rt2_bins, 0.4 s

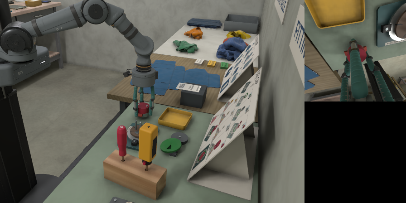R 589 201 27, 0 -1 -100, 50 -87 1, 58. Base. Camera 959 -800 646, -27 84 -47, 95 33 3

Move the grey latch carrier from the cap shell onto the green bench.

0 128 127 128 128 128 128 159 128 128 128
